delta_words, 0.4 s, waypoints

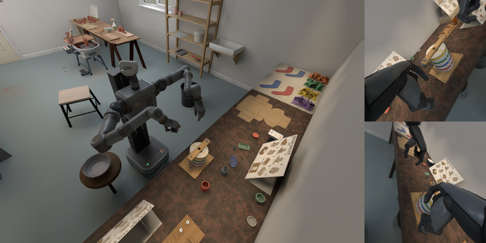R -37 838 709, 0 100 0, 100 0 9, 14, tips 17 25 107, 26 67 109, 6 44 75, -13 40 67. L 160 859 881, 1 100 -1, -41 2 91, 31, tips 17 -14 123, 26 -78 125, 6 -44 75, -13 -40 66. Base. Camera 1859, 3 72 69, 100 -4 0

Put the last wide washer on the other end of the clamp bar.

R right 2 down 2 near 3 tipaway 0 open 1t500500500i500500500m500500500r500500500 L right 3 down 2 near 2 tipaway 0 close 1t500500500i500500500m500500500r500500500 B500500463
